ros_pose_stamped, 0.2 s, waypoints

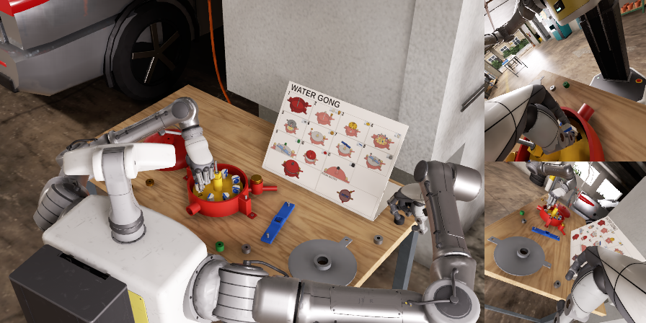R 614 -401 174, 0 1 -100, 39 92 0, 24, tips 15 23 122, 17 78 124, 7 47 80, -11 44 72. L 572 221 77, 0 1 -100, 53 85 0, 4, tips 16 -36 134, 17 -64 136, 7 -48 74, -10 -44 65. Base. Camera -535 -661 1273, 66 43 -62, 52 -85 -3
right_pose: {position: {x: 0.6136, y: -0.4009, z: 0.1735}, orientation: {x: -0.199, y: -0.980, z: -0.003, w: 0.001}}
right_gripper: {position: 0.0238}
right_thumb: {thumb_x: 0.0151, thumb_y: 0.0225, thumb_z: 0.1218}
right_index: {index_x: 0.0172, index_y: 0.0782, index_z: 0.1236}
right_middle: {middle_x: 0.0069, middle_y: 0.0468, middle_z: 0.0802}
right_ring: {ring_x: -0.0107, ring_y: 0.0439, ring_z: 0.0715}
left_pose: {position: {x: 0.5719, y: 0.2210, z: 0.0771}, orientation: {x: -0.275, y: -0.961, z: -0.003, w: 0.001}}
left_gripper: {position: 0.0038}
left_thumb: {thumb_x: 0.0161, thumb_y: -0.0358, thumb_z: 0.1344}
left_index: {index_x: 0.0173, index_y: -0.0639, index_z: 0.1358}
left_middle: {middle_x: 0.0070, middle_y: -0.0477, middle_z: 0.0740}
left_ring: {ring_x: -0.0105, ring_y: -0.0445, ring_z: 0.0649}
base: {forward: 0.0000, left: 0.0000, turn_left: 0.000}

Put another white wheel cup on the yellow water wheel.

right_pose: {position: {x: 0.6132, y: -0.4002, z: 0.1741}, orientation: {x: -0.199, y: -0.980, z: -0.003, w: 0.001}}
right_thumb: {thumb_x: 0.0144, thumb_y: 0.0225, thumb_z: 0.1217}
right_index: {index_x: 0.0172, index_y: 0.0784, index_z: 0.1236}
right_middle: {middle_x: 0.0069, middle_y: 0.0468, middle_z: 0.0803}
right_ring: {ring_x: -0.0107, ring_y: 0.0439, ring_z: 0.0716}
left_pose: {position: {x: 0.5721, y: 0.2219, z: 0.0723}, orientation: {x: -0.274, y: -0.962, z: -0.002, w: 0.000}}
left_gripper: {position: 0.0000}
left_thumb: {thumb_x: 0.0170, thumb_y: -0.0423, thumb_z: 0.1328}
left_index: {index_x: 0.0181, index_y: -0.0577, index_z: 0.1340}
left_middle: {middle_x: 0.0069, middle_y: -0.0476, middle_z: 0.0740}
left_ring: {ring_x: -0.0105, ring_y: -0.0440, ring_z: 0.0652}
base: {forward: 0.0002, left: 0.0000, turn_left: 0.000}
